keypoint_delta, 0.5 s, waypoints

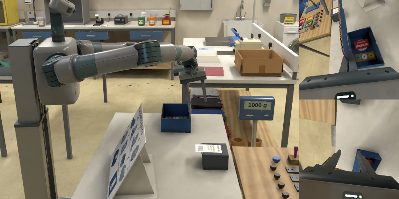R 231 608 1743, 21 96 16, -98 20 9, 68. L 206 644 2004, 8 76 -65, -98 17 8, 3. Base. Camera 1617, -1 33 95, 100 2 0

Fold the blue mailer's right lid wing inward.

R475521518500498511500498512 L493502502510499498500499499 B500500500
